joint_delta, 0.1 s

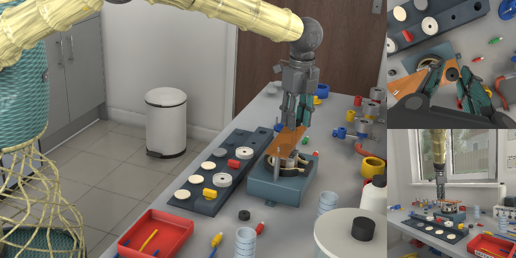R joints 124 19 31 69 -39 -67 -97, 932 -233 160, 0 1 -100, 89 47 1, 36. Torso joints 552. Camera 680 -1482 747, -1 90 -45, 100 2 1

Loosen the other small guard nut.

R515469444497565516747500
